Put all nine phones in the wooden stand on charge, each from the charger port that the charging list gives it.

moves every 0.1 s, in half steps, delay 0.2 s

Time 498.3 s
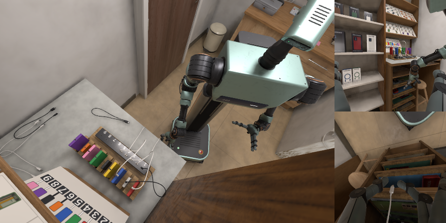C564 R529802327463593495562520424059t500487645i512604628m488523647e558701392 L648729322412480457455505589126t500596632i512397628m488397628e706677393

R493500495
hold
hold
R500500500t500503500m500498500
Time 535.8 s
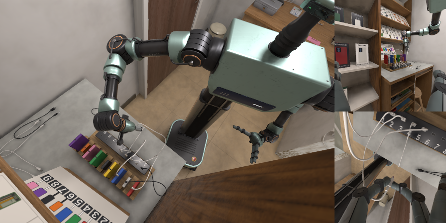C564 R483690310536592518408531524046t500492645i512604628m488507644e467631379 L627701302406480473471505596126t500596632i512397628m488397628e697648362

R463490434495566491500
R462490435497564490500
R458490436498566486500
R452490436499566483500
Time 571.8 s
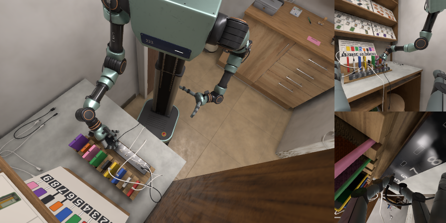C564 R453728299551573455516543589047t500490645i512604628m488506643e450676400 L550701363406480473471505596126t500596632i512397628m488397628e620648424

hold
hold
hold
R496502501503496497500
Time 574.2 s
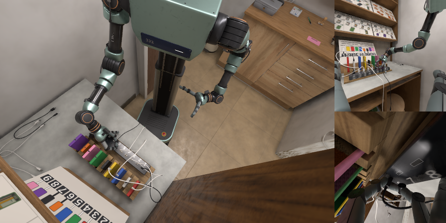C564 R453733300554573458513542590049t500487644i512604628m488503641e448675397 L551701363406480473471505596126t500596632i512397628m488397628e620648424

hold
R499500498500500500500t500497500m500512502
Rt500495500m500511501
Rt500493501m500511501
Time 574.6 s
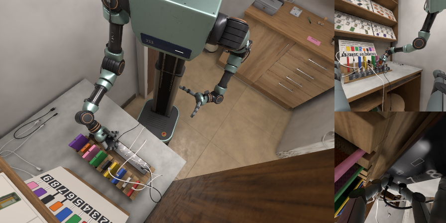C564 R453733300554573458513542590048t500489644i512604628m488505641e448675397 L550701363406480473471505596126t500596632i512397628m488397628e620648424

Rt500496501m500513502
Rt500500501m500509503
Rt500502501m500507504
Rm500505504
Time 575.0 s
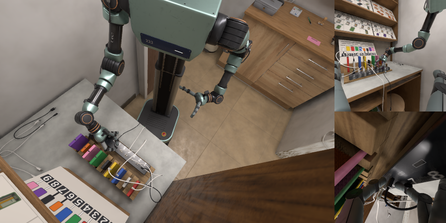C564 R453733299554573458513542590061t500483644i512604628m488518643e448675397 L550701363406480473471505596126t500596632i512397628m488397628e620648424

hold
Rm500507504
Rm500509504
Rm500512504
Rm500514503
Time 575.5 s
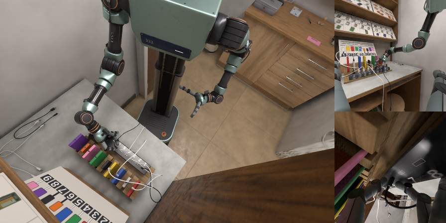C564 R453733299554573458513542590059t500485645i512604628m488518645e448675397 L550701363406480473471505596126t500596632i512397628m488397628e620648424

R501502507m500516502
R492492522m500516501
R482476541
R473454559497494505500m500508500
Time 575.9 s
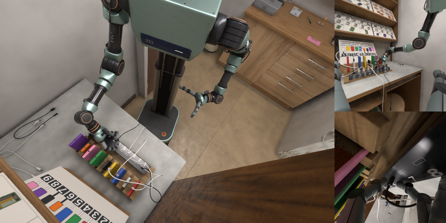C564 R453732300555573458513542590061t500485645i512604628m488523647e448675397 L550701363406480473471505596126t500596632i512397628m488397628e620648424

R468442568491486510500t500502499m500495499
R464458556484468521500t500501500m500490499
R458480543480452532500t500500501m500490500
R455498527478444536500t500499501m500493500
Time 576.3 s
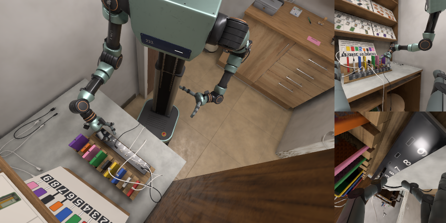C564 R446723312553575459504546589064t500485645i512604628m488530647e444677409 L550701363406480473471505596126t500596632i512397628m488397628e620648424

R451506520477442535500t500499500
R452510517478442534500
R452510517478442534500
R452510517480440532500
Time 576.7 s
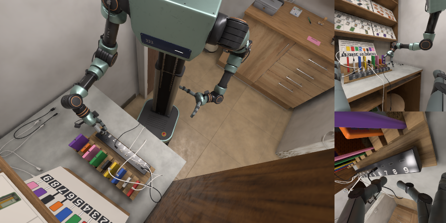C564 R438722318548581466461554575061t500485646i512604628m488522647e437675412 L550701363406480473471505596126t500596632i512397628m488397628e620648424

R450510518482440531500
R449508517483438530500
R449508519485436528500
R450508518485436526500
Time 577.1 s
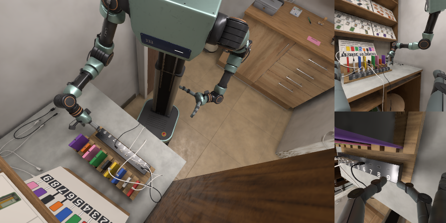C564 R425725322540588474419547534061t500484645i512604628m488521647e432673411 L550701363406480473471505596126t500596632i512397628m488397628e620648424

R449508519486434524500
R449506519488434523500
R449504519488434523500
R448504522489434522500
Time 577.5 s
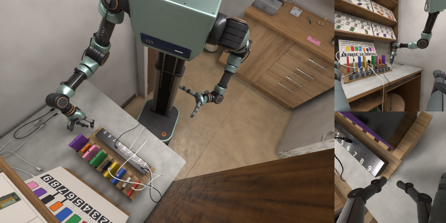C564 R414727326533593483406531486061t500484645i512604628m488521647e427671409 L550701363406480473471505596126t500596632i512397628m488397628e620648424

R448504522490432519500
R448504522491430518500
R450504524493432516500
R451504525492432515500
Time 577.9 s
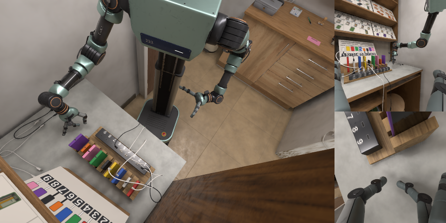C564 R402729331526596490422515439061t500484645i512604628m488521647e422668408 L550701363406480473471505596126t500596632i512397628m488397628e620648424

R449504527492430515500
R451504525493430514500
R452502524495432512500
R452500524495430512500
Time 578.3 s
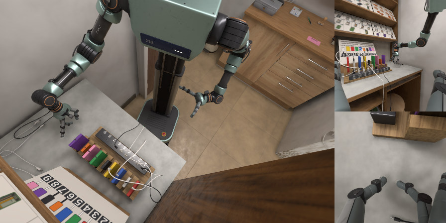C564 R391730336518598496462504407061t500484645i512604628m488521647e418666408 L550701363406480473471505596126t500596632i512397628m488397628e620648424

R452498524496430514500
R452496524497430513500
R452494524499430511500
R450492524500430510500
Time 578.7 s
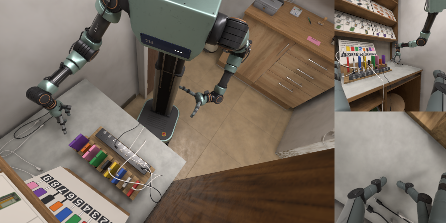C564 R380730341510600500514499401061t500484645i512604628m488521647e415664409 L550701363406480473471505596126t500596632i512397628m488397628e620648424

R450492524503430510500
R448492525503430510500
R451492525505430509500
R449494527509430508500
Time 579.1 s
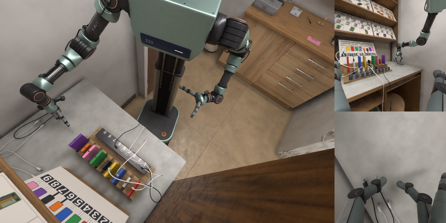C564 R368729347501600504562503422061t500484645i512604628m488521647e411661410 L550701363406480473471505596126t500596632i512397628m488397628e620648424

R449496527509430508500
R454502526509432505500
R456508526512438505500
R467518520509452505500
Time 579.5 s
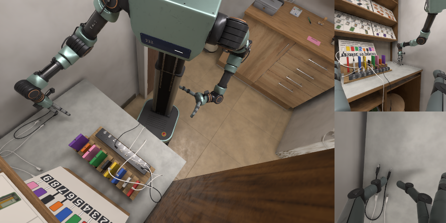C564 R357729352492599508593510464061t500484645i512604628m488521647e408659411 L550701363406480473471505596126t500596632i512397628m488397628e620648424

R480528514507470502500
R492520506503486500500
hold
R501498502
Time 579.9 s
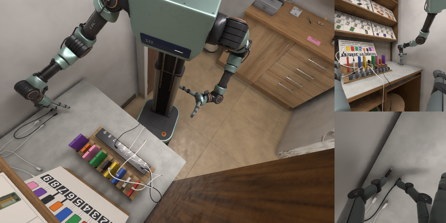C564 R350733356488599512599513494061t500484645i512604628m488521647e408658409 L550701363406480473471505596126t500596632i512397628m488397628e620648424

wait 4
R503498500
hold
hold
hold
Rt500503500m500498500
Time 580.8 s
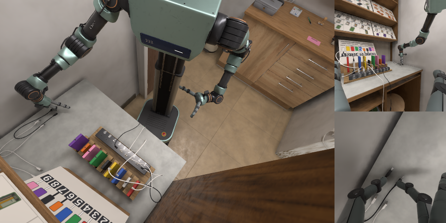C564 R350734356487599512599513495061t500484645i512604628m488521647e408658408 L550701363406480473471505596126t500596632i512397628m488397628e620648424

hold
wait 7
R495510509
R489524515497500500500
R489528515
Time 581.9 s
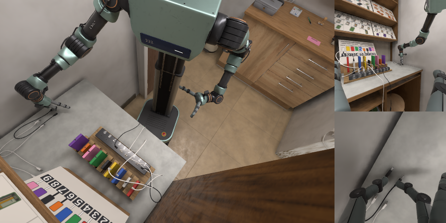C564 R350734356487599511599513495057t500487645i512604628m488519646e408658408 L550701363406480473471505596126t500596632i512397628m488397628e620648424

R492526509
R497524505
R501520502
R503516500
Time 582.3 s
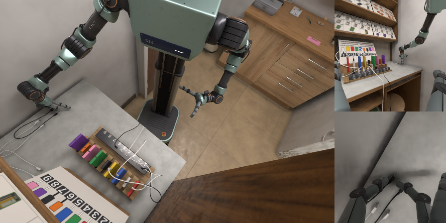C564 R348739359488599510599513495057t500487645i512604628m488519646e408658407 L550701363406480473471505596126t500596632i512397628m488397628e620648424

R504510499
Rm500501501
Rm500503502
R499504498m500505503
